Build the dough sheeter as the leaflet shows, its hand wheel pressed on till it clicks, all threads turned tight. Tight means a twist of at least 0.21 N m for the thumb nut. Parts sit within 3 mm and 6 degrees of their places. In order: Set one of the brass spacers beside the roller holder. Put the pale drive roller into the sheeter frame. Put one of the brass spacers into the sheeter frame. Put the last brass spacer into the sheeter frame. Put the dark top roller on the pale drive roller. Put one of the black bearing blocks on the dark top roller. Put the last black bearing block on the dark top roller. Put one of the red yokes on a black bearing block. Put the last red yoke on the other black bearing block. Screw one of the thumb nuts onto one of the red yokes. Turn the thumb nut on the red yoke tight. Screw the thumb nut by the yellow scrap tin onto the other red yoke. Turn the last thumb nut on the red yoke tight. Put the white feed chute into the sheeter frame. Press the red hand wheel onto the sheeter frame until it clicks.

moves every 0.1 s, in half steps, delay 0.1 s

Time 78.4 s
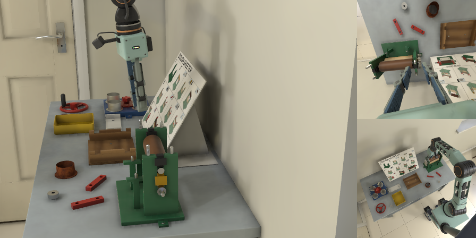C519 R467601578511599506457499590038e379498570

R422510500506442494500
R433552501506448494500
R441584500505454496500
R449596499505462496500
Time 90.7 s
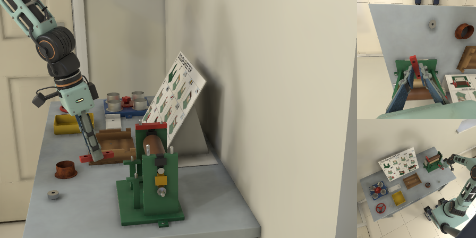C519 R449620546523597510460500592017e369495556

R584426469500516500500
R593440468499518498500
R600454464499520498500
R598472464499520498500
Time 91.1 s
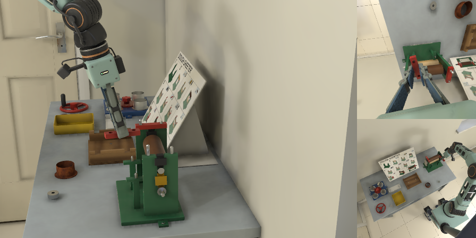C519 R469605539524597507472500596017e378500555

R585492471499516496500
R564506477499512496500
R534516489
R513520496499502498500
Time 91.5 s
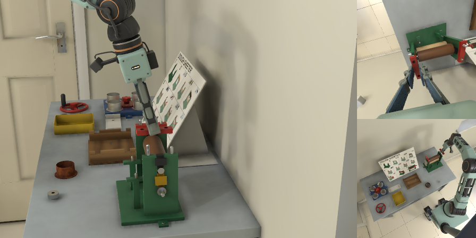C519 R485604533524597504482500598017e388508554

R504516499
hold
R500500500
hold
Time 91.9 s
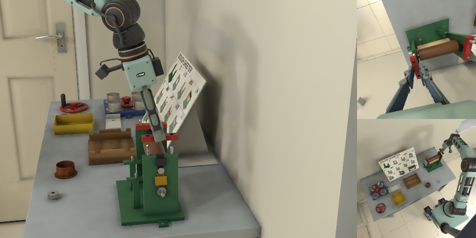C519 R486607533525597504483500599017e389508553

hold
R498508501501500497500
R497518503
R499522503
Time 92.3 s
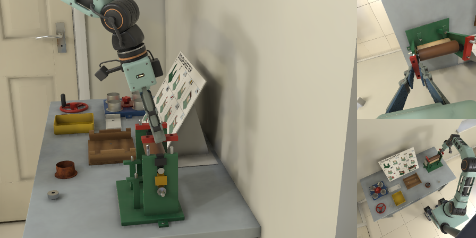C519 R485609533526596505483500599017e389508553

R501520502
R500520500
R500522500
R500522500
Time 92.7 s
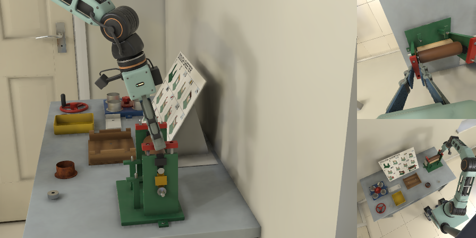C519 R486614533526596504483500599017e390510552

R498520501
R498510501
R500502500
hold
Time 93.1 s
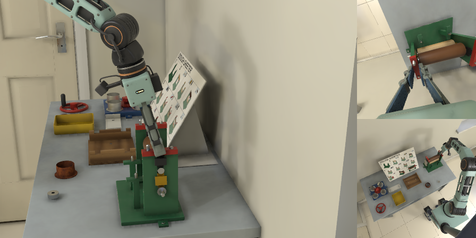C519 R485616533526596504483500599017e391511552

hold
R500502500500500500512
hold
R500500500
hold
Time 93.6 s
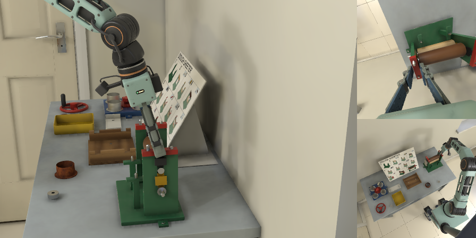C519 R485617533526597504483500599029e391511552

R500490500
R500474500
R489456504498494501500
R466444513496480501500
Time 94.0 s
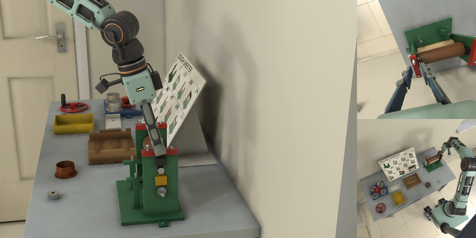C519 R485613533526596504482500598029e389508553

R438444524495462504519
R412452533492448507500
R397466537489438510500
R393476541489434510500
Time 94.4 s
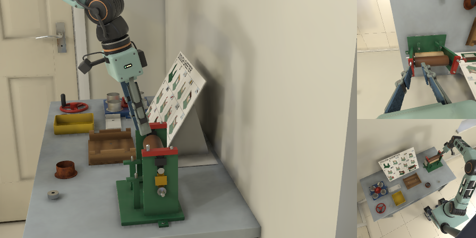C519 R470602539522597507453505588043e375498556

R393494541490436509500
R393516541489436510500
R399540539489438510500
R409564536491442511500
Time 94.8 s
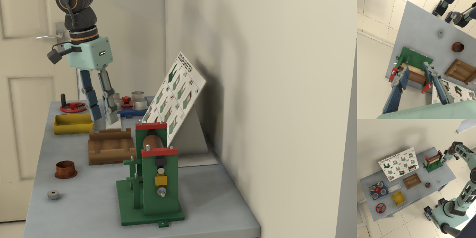C519 R447602548513599506417508555048e361491561

R417578531493450511500
R425586528494454508500
R425588528494454506500
R427586528494456506500
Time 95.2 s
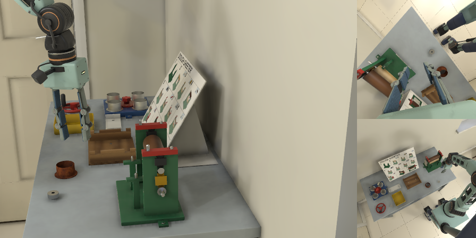C519 R429620554505600504402504520048e361491561

R436582525494462506500
R448578521496468506500
R466568513497478503500
R480562509499488503500
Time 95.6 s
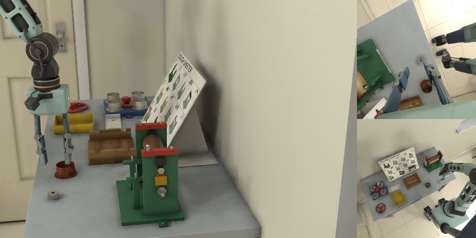C519 R416637559501600501400501493048e369494559

R489552504
R496538501500498500500
R498524501
R500512500
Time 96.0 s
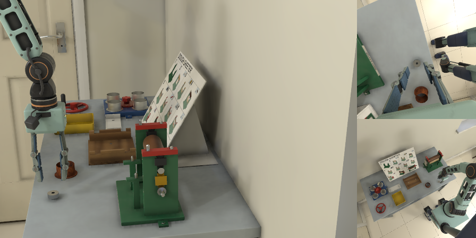C519 R414647560500600500401500489048e376498558

hold
R500500500
hold
hold
R497514499
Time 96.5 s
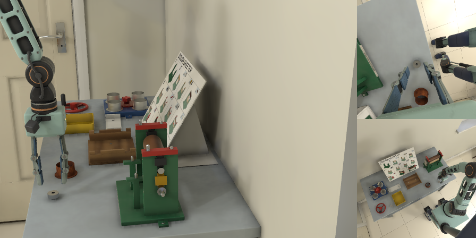C519 R414648560500600500401500489048e377498558

R497528499
R497538499
R500540500
R500534500
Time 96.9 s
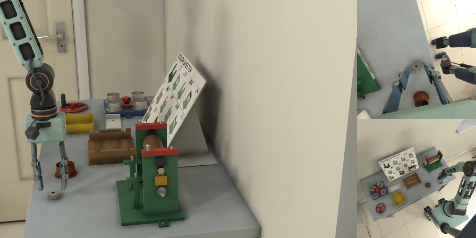C519 R414654559500600500401500489048e384503558

R500524500500500500460
R500512500500502500460
R500504500500500500460
R500500500499500498460
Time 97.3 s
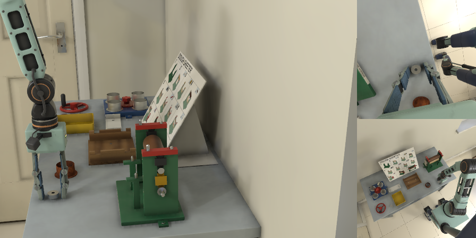C519 R414659559500600500401500490035e387505558

hold
hold
R500496500
R500482500
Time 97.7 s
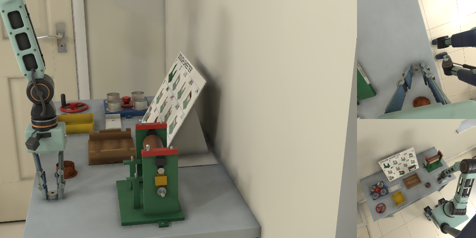C519 R414659559501600500401501489027e386505558

R502462499
R505436496500498500500
R511414494501494502500
R529404486499484503500
